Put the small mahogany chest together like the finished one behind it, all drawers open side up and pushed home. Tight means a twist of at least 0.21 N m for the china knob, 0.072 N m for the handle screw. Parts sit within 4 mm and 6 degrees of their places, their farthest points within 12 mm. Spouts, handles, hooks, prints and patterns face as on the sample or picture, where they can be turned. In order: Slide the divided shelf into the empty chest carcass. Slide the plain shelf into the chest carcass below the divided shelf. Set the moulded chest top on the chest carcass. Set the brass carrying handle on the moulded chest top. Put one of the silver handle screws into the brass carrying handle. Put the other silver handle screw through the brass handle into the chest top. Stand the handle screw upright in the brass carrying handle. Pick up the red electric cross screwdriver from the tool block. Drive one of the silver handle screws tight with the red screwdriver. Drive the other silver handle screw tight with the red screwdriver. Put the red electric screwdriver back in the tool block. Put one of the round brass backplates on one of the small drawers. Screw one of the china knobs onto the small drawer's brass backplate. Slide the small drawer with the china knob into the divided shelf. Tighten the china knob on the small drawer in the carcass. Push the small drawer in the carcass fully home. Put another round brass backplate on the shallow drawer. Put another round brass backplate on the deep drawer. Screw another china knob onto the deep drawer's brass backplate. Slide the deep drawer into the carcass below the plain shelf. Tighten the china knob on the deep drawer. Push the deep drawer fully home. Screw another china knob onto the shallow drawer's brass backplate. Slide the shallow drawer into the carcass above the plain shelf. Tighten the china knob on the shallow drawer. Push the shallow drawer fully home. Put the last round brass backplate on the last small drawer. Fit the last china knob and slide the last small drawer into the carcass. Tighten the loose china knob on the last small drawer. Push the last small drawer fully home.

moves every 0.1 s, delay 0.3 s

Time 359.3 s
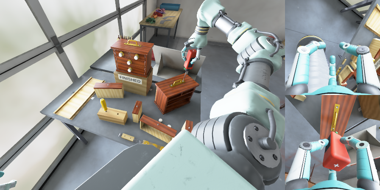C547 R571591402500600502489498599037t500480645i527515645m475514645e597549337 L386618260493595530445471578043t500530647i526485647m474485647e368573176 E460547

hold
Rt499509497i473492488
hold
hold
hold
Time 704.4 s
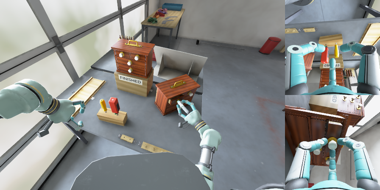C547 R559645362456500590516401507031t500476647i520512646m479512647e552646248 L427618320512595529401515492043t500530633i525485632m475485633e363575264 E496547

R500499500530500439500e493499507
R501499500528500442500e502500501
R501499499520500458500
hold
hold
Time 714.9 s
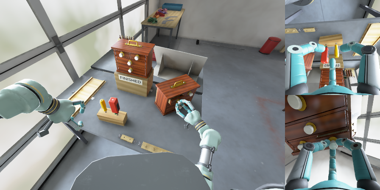C547 R559645363457500590455413479018t500485646i517509647m486509646e553646246 L427618320512595529401515492043t500530633i525485632m475485633e363575264 E496547

R501498499471500562500t500513494i481492490m516490491
R501498499471500562500t500515493i479491488m518489489e510500498
R501498499471499562500t500512494i483493491m514492492
R501499499471500562500t500513494i481491490m516490491e509500499
R501499499471500561500t500514493i479490488m518489489
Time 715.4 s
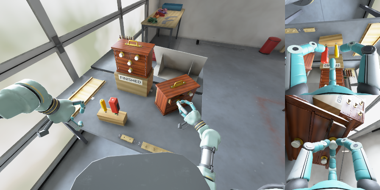C547 R560645363458500591532407515018t500485646i517509647m485509646e557646245 L427618320512595529401515492043t500530633i525485632m475485633e363575264 E496547

R501499499471500561500t500516491i477489486m520488487
R501498499471500561500t500514493i480491489m517490490e510499498
R501498500471500562500t500511495i483493491m514492492
R501499500471500562500
R501499500471500562500t500512494i482492490m516491491
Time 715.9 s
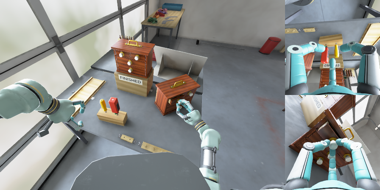C547 R559644363457500590588478542018t500485646i516509646m485509646e562646243 L427617320512595529401515492043t500530633i525485632m475485633e363575264 E496547

R501499499471500562500t500514493i480490489m518490489e513499498
R501499499471500562500t500515492i479489487m520489488
R501499499471500561500t500516491i477489486m521489487
R501499499471500561500t500514493i479490488m519490489e515497498
R501499499471500561500t500515492i477489486m520488487
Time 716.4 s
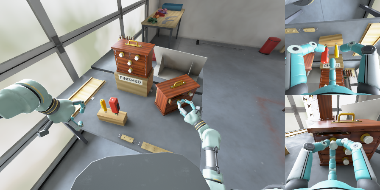C547 R559644363457500590559576528018t500485646i516509646m485509646e567646242 L427618320512595529401515492043t500530633i525485632m475485633e363575264 E496547

R501499499471500562500
R501500499471500562500t500514493i479490488m518489489e518496499
R501500499471500562500t500512494i481492490m516491491
R500500499472499558500t500511495i483493491m514493492e519496500
R500499499480499541500t500513494i481492490m517491491
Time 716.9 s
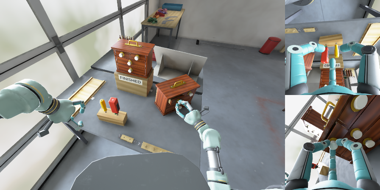C547 R559644363457499590485599493018t500485646i516510646m485509646e574644240 L426618320512595529401515492043t500530633i525485632m475485633e363576264 E496547

R500499499489499522500t500514493i479491488m519490489
R500499499496500508500t500516491i477490486m521489487
hold
Rt500516492
hold
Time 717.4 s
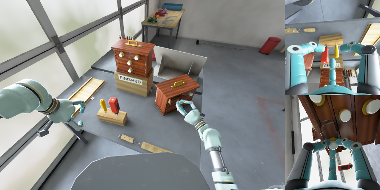C547 R559644363457500590431564467018t500485646i516510646m485509646e579643240 L426617320512595529401515492043t500530633i525485632m475485633e363575264 E496547

Rt500508496i488494494m511494494
Rt500500499i499500500m501500500
Rt500499500i501501500m499501500
Rt500498500i502501500m498501500
Rt500497500i503502500m497502500
Rt500494500i504502500m496502500
Ri502501500
hold
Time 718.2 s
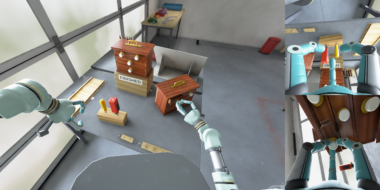C547 R559644363457500590430564467023t500482646i518511647m483510646e579643239 L426617320512595529401515492043t500530633i525485632m475485633e363575264 E496547

Rt500498501
hold
R501499499505500489500
R501499499514500470500
R501499499522500452500
R501498499527500442500e478505504
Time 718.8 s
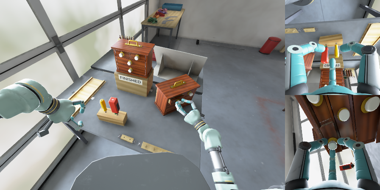C547 R559644363457500590431564467032t500476647i521512647m479512647e579643239 L426617320512595529401515492043t500530633i525485632m475485633e363575264 E496547

R500498499529500440500
R500499499530500439500
R500500499529500439500
R501500499529500439500e483503505
R501499499529500439500
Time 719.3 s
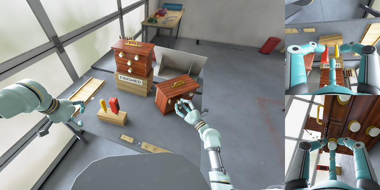C547 R559644363457500590491599495032t500476647i521512647m479512647e572645240 L426617320512595529401515492043t500530633i525485632m475485633e363575264 E496547

R501498499529500438500
R501498499529500438500e485502506
R500498499529500438500
R501499499530500439500
R500499499530500439500e487500506
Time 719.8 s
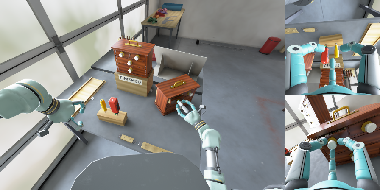C547 R559644363458500591570564532032t500476647i521512647m479512647e565646242 L426617320512595529401515492043t500530633i525485632m475485633e363575264 E496547

R501499499529500439500
R501499499529500438500e488500507
R501499499529500438500
R501499499529500438500
R501499500529500439500e489500507
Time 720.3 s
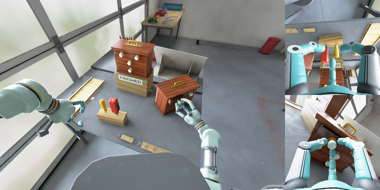C547 R559645363458500591587471541032t500476647i521512647m479512647e560646243 L426618320512595529401515492043t500530633i525485632m475485633e363575264 E496547

R501499499529500439500
R501499499529500439500
R501499499529500438500e491500506
R500499499529500438500
R500498499529500438500
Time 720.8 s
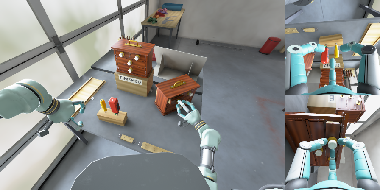C547 R559645363458500591526404512032t500476647i521512647m479512647e556646245 L427618320512595529401515492043t500530633i525485632m475485633e363575264 E496547

R501499499529500438500e491499506
R501499499529500439500
R501499499524500449500
R501499499515500468500
hold
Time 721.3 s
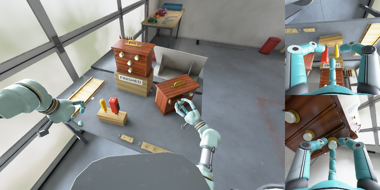C547 R559644363458500591435430470032t500476647i521512647m479512647e552646247 L427618320512595529401515492043t500530633i525485632m475485633e363575264 E496547

hold
hold
hold
Rt500506500i495497500m504498500
R500499499
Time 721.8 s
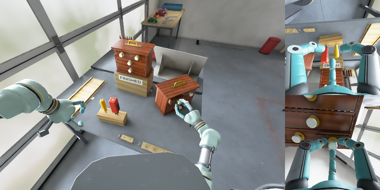C547 R559645363458500591419455462032t500476647i521512647m479512647e552646247 L427618320512595529401515492043t500530633i525485632m475485633e363575264 E496547

Rt500506500i495497500m504498500
Rt500505500i495497500m504497500
Rt500501499i499499499m504497500
Rt500503499i497498499m501499500
Rt500509496i489494494m509495495
Rt500514494i483490491m515492492
Rt500514493i483490490m515491491
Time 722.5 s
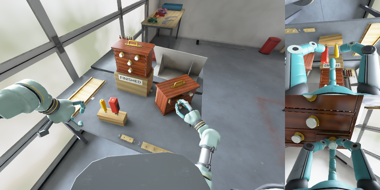C547 R559645363458500591419455462018t500484647i515509647m485509646e551646247 L427618320512595529401515492043t500530633i525485632m475485633e363575264 E496547

hold
Rt500513494i484490491
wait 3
R501499499495500511500
R501499499487500529500e502500501
R501499499478500547500
R501499499473500557500e505500499
R501499499471500561500
R501499499471500562500
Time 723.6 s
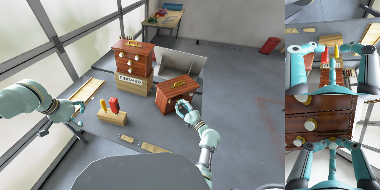C547 R559645363458500591440425472018t500484647i515509647m485509646e552646247 L427618320512595529401515492043t500530633i525485632m475485633e363575264 E496547

R501499499471500562500e508501498
R501499499471500561500t500514493i481490489m516490490
R501498499471500561500t500516492i479489488m518489489
R501498499471500561500t500518491i477488486m520488487e508500498
R501498499471500562500t500513494i484491491m514491492
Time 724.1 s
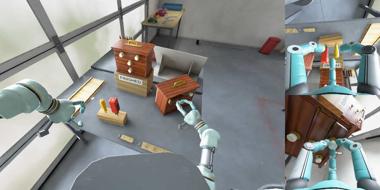C547 R559645363457501590522403511018t500484647i515509647m485509646e555646245 L427617320512595529401515492043t500530633i525485632m475485633e363575264 E496547

R501499499471500562500i483491491m515491491
R500499499471500562500t500515492i481489489m518489489
R500499499471501561500t500517491i479488487m520488487e509499497
R500499499471501561500i478487486m521488487
R501499499471500561500
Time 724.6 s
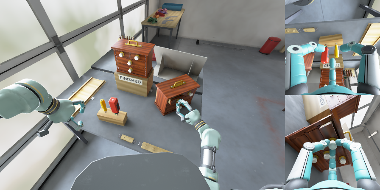C547 R559644363457500590585467541018t500484646i515509647m485509646e560646244 L427617320512595529401515492043t500530633i525485632m475485633e363575264 E496547

R501499499471500562500t500512494i484491491m514491491e511499498
R501499499471500562500
R501499499471500561500
R501499499471500561500e512498498
R501499499471500561500
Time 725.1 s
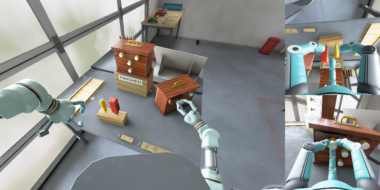C547 R559644363457500590577552536018t500484646i515509647m485509646e564646242 L426618320512595529401515492043t500530633i525485632m475485633e363575264 E496547

R500499499471500562500
R500499499471500561500e515498498
R500499499471500561500t500513494i483491491m516490491
R501499499471500561500t500512494i484491491m515491492
R501499499471500562500
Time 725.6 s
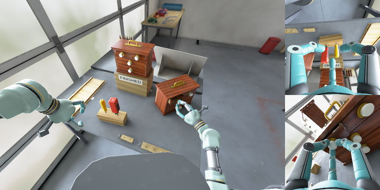C547 R559644363457500590504600502018t500484646i515509647m485509646e570645241 L426618320512595529401515492043t500530633i525485632m475485633e363575264 E496547

R501499499476500551500t500514493i482490489m517490490e516496500
R501499499485500532500t500516492i480489488m519488488
R501499499493500514500t500514493i482490490m517490490
Rt500512495i484491492m515491492
hold
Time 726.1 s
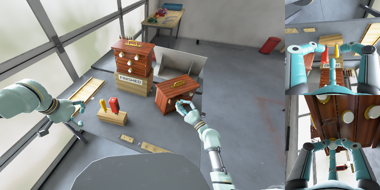C547 R559644363457500591434569469018t500484646i515509647m485509646e577643239 L426617320512595529401515492043t500530633i525485632m475485633e363575264 E496547

Ri484491491
Rt500509496i488493494m511493494
Rt500503498i496498498m504498498
Rt500499500i501500500m499500500
Rt500498500i502501500m498501500
Rt500497500i503502500m498502500
Rt500496500i503502500m497502500
Rt500495500i504502500m496502500
Rm498501500
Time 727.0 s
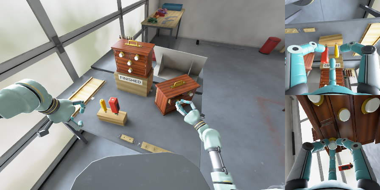C547 R559644363457500591432566468024t500481647i517510647m482510646e578643239 L426617320512595529401515492043t500530633i525485632m475485633e363575264 E496547

hold
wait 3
R500499499502500497500
R500499499510500480500
R500499499519500461500
R500499499526500446500e480504505
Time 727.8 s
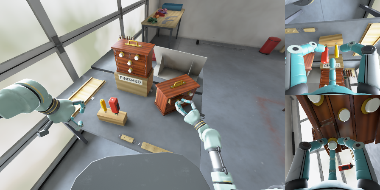C547 R559644363457500591432566468032t500476647i521512647m480512646e577643239 L426617320512595529401515492043t500530633i525485632m475485633e363575264 E496547

R500498499528500440500
R500499499529500439500
R501499499529500438500e481503506
R501499499530500438500
R501499499529500438500
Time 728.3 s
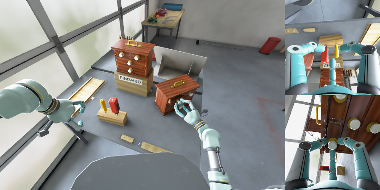C547 R559645363457500590484598493032t500476647i521512647m480512646e571645240 L426618320512595529401515492043t500530633i525485632m475485633e363575264 E496547

R500499499529500438500
R501499499529500439500e485502506
R501498500530500439500
R501499500530500438500
R500499499529500438500
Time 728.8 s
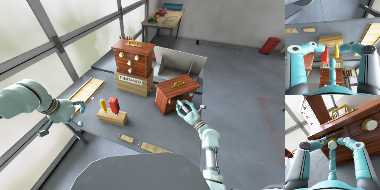C547 R559645363458500591566569531032t500476647i521512647m480512646e564646242 L426618320512595529401515492043t500530633i525485632m475485633e363576264 E496547

R501499499529500438500e488501506
R501499499529500438500
R501498499530500438500
R500499499530500438500e489500506
R500499499529500439500
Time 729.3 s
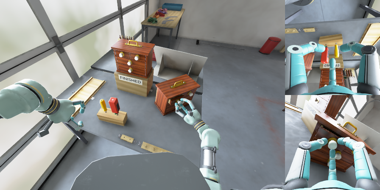C547 R559644363457500591586467540032t500476647i521512647m480512646e559646244 L427617320512595529401515492043t500530633i525485632m475485633e363575264 E496547

R501499499529500439500
R501499499529500438500e490499506
R501499499529500438500
R501499499529500438500
R501499499529500438500e491499506
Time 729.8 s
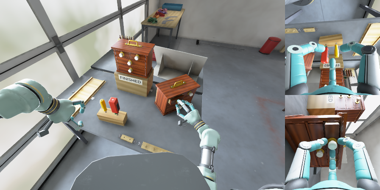C547 R559644363457500590523403511032t500476647i521512647m480512646e555646245 L427617320512595529401515492043t500530633i525485632m475485633e363575264 E496547

R501499499530500438500
R501498499530500438500
R501499499528500442500e492500506
R501499499520500458500
hold
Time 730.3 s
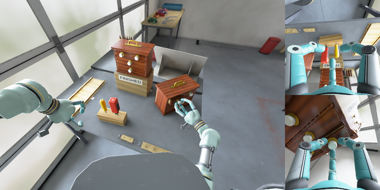C547 R559645363457500590439426471032t500476647i521512647m480512646e552646247 L427618320512595529401515492043t500530633i525485632m475485633e363575264 E496547

hold
hold
hold
Rt500505499i495497499m503498500
Rt500506499m504498500
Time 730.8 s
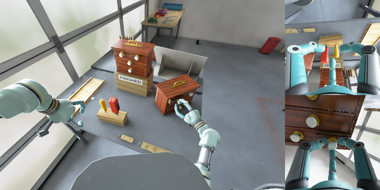C547 R559644363457500590417459461032t500476647i521512647m480512646e550646248 L427617320512595529401515492043t500530633i525485632m475485633e363575264 E496547

Rt500505500i495497500m504498500
Rt500504500i496498500m504498500
Rt500499500i496498500m504498500
Rt500505498i493496497m507496497
R501498499t500518491i478487486m522487486
Rt500529482i466481472m533481472
Rt500530481i465480469m535480470
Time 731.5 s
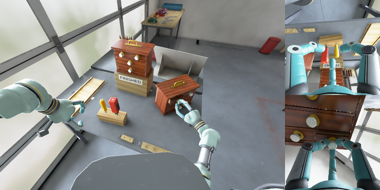C547 R559644363457500590418459461018t500483646i515508646m485509646e550646248 L427617320512595529401515492043t500530633i525485632m475485633e363575264 E496547

Rt500528482i465480470m533481472
Rt500529481i465479468m534480470
Ri464479468m535480470
Rm535479469
hold
R501499499499500503500
R501499499491500520500
R501499499481500540500
R501499499474500556500e506500498
R500499499471500562500
R501499499470500564500
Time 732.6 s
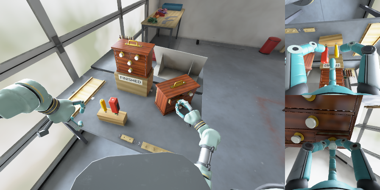C547 R559644363457500590427442465017t500484645i514508646m486508645e551646247 L427617320512595529401515492043t500530633i525485632m475485633e363575264 E496547

R501499499470500564500e507500498
R501499499470500564500
R500499499470500564500
R501499499470500564500e509500498
R501499499470500564500
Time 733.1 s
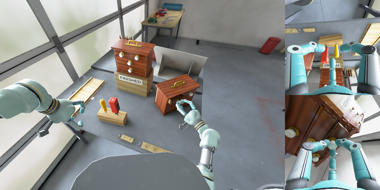C547 R559645363457500591505400502017t500484645i514508646m486508645e554646246 L426618320512595529401515492043t500530633i525485632m475485633e363575264 E496547

R501499499470500564500e508500498
R500499499470500564500
R500498499470500564500i464478467m535480469e510500498
R501498499470500564500
R501498499470500565500e511499498
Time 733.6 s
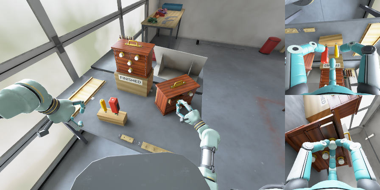C547 R559645363458500591580452537017t500484645i514508646m486508645e558646244 L426618320512595529401515492043t500530633i525485632m475485633e363575264 E496547

R501499499470500565500
R500499499470499565500e511498499
R501499499470500564500
R501499499470500564500i461482467m533477470
R501499499470500564500t500525485i465486474m527479477e514499498
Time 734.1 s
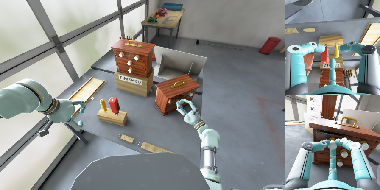C547 R559644363458500591578550537017t500484645i516506646m488510645e563646242 L426618320512595529401515492043t500530633i525485632m475485633e363575264 E496547

R501499499470500564500t500521489i469489480m521481483
R501499499470499564500t500522487i467488477m522479481
R501499500470499564500t500525485i463487473m525477477e517497499
R501499500471499561500t501528482i460486468m528475473
R501500500479500544500t501529481i458487466m527474472
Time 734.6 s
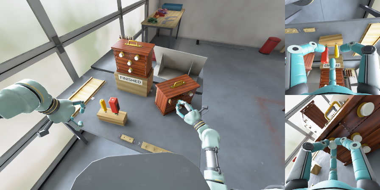C547 R559644363458500591493600497017t500484645i518504646m489511645e569645241 L427617320512595529401515492043t500530633i525485632m475485633e363575264 E496547

R501500499488500524500t501529481i457490467m525472473
Rt501528482i457492468m523469473
Rt501528482i456492467m522466472
Rt501529481i455493466m522465471
R500500499t501529481
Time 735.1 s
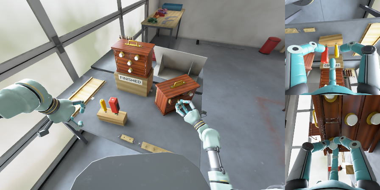C547 R559644363458500591449583476017t500485645i518501645m493515644e574644240 L426617320512595529401515492043t500530633i525485632m475485633e363575264 E496547

R500500499497500506500t502529481i455494466m522464470
R499500499492500516500t502529481i455495466m521463470
R499500499490500520500t502529481m521462469
R499500499492499516500t502529481i454496466m521461469e503499501
Rt502529481i454497466
Rt502529481i456498468m521459468
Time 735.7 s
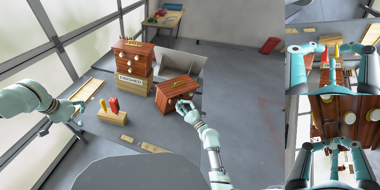C547 R559644363458500591437572471017t500485645i517501645m493515644e576644240 L426617320512595529401515492043t500530633i525485632m475485633e363575264 E496547

Rt502529481i457500468m521458467
Rt503528481i457501469
Rt502522487i463499476m523466472
Rt501508496i487498494m510489493
Rt500499500i501500500m499500500
Rt500498500i501502500m498501500
Rt500497500i501503500m497501500
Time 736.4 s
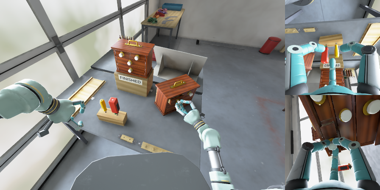C547 R559644363457500590434569469017t500484645i516500645m492516645e575644240 L426617320512595529401515492043t500530633i525485632m475485633e362575264 E496547

Rt500497500i501503500m496501500
Ri501503500
R501498499
Rt500501500
R501498499500501500500
